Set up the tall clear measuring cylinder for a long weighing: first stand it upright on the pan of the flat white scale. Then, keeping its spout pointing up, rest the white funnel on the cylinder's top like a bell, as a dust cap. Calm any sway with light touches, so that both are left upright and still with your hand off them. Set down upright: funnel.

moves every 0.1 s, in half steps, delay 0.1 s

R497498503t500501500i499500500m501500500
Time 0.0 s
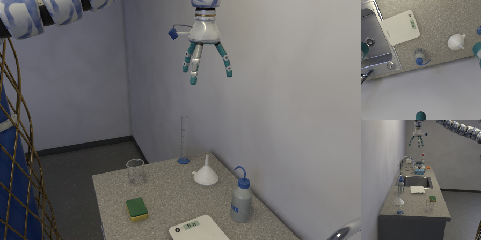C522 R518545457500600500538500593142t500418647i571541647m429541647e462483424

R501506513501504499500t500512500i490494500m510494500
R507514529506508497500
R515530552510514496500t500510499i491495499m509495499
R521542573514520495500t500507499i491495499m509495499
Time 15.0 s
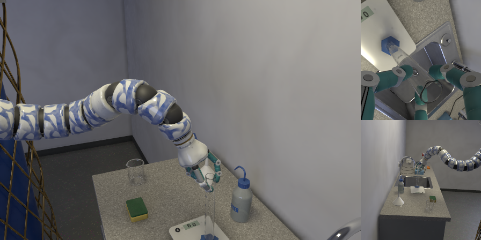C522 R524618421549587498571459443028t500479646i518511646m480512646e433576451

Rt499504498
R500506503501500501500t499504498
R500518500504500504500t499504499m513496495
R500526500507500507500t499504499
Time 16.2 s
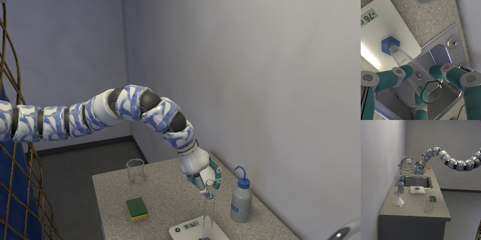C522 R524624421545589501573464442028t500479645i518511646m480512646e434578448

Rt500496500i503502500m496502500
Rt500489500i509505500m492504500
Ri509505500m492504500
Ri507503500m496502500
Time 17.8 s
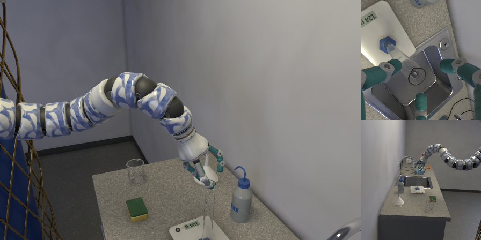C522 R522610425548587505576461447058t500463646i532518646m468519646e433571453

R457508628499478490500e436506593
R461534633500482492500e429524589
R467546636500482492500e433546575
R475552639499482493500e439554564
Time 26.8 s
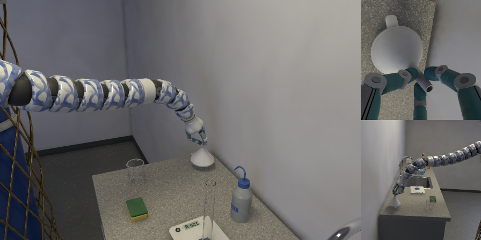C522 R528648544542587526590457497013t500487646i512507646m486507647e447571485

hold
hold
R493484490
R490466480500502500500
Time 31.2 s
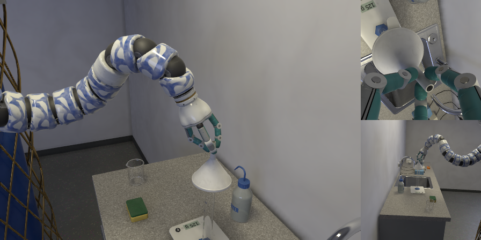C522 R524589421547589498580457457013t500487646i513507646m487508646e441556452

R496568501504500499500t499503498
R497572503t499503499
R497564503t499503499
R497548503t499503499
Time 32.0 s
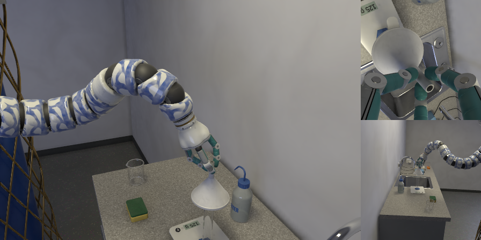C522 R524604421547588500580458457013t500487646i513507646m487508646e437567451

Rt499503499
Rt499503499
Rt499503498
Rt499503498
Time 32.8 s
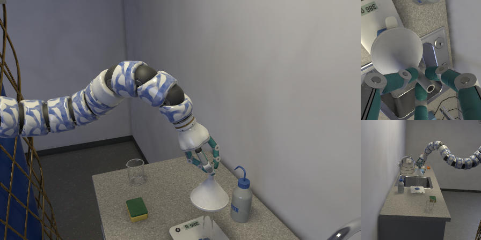C522 R523605422547588500580458456013t500487646i513508646m487508646e436567451

Rt500497500i502501500m498501500
R499500501t500495500i503502500m497502500
Rt500489501i507505500m492504500
Ri507504500
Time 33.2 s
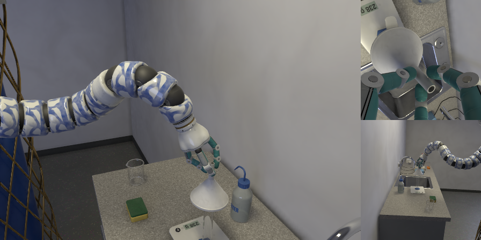C522 R523606421547588500580458456020t500483646i516509646m484510647e436568451

Ri505503500m495502500
Ri502501500m499500500
R497488503t500488500i510506500m490506500
R497472503t500479500i518510500m482510500
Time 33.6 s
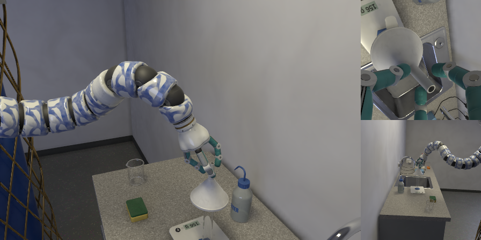C522 R523605421547588500580458456038t500473646i523514647m477513647e436567451

R497450503
R494430503e511452506
R477420502
R455416504
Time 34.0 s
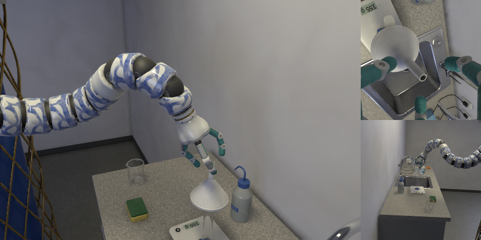C522 R523598421547588500579458456073t500455646i538522647m461522647e438564452

R435426503e485452538
R429438502
R435454503
R448468502
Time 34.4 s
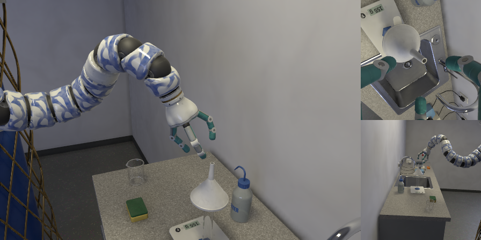C522 R514586421548588500579457457075t500455646i539523647m460522647e436556457

R464480503
hold
R490494501
Re494484505
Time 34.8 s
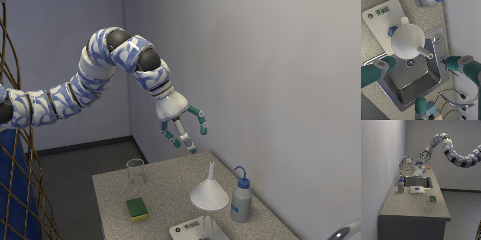C522 R509583422547588501579458457075t500455646i539523647m460522647e434553460

hold
hold
hold
hold
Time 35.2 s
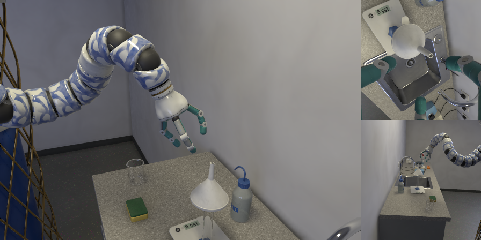C522 R508583421547588500579458456075t500455646i539523647m460522647e433551461

hold
hold
hold
hold
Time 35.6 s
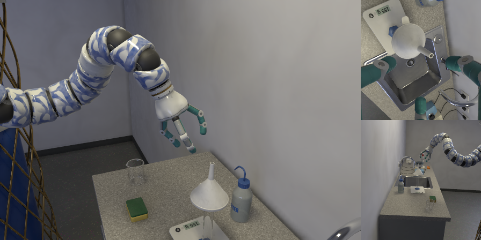C522 R508583421547588500580458456075t500455646i539523647m460522647e433551461

hold
hold
hold
hold
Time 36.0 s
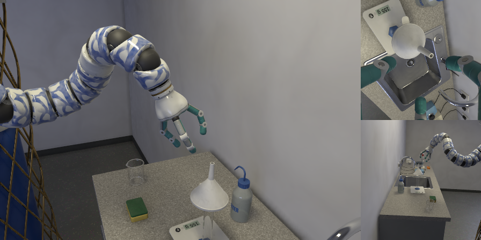C522 R508583421547588500580458456075t500455646i539523647m460522647e433551461

done
